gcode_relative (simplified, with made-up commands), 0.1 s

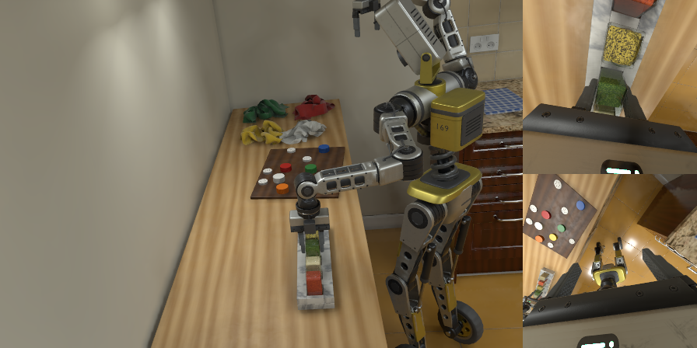R 390 -103 518, 0 0 -100, 0 -100 0, 110. L -11 665 86, -1 0 -100, -70 -71 0, 43. Base. Camera -936 1505 974, 72 -54 -45, -64 -75 -13

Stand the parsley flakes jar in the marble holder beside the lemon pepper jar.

T2 G91 G1 X0.2 Y0.1 Z-1.7 A0.0 B0.0 C0.0 S33.4
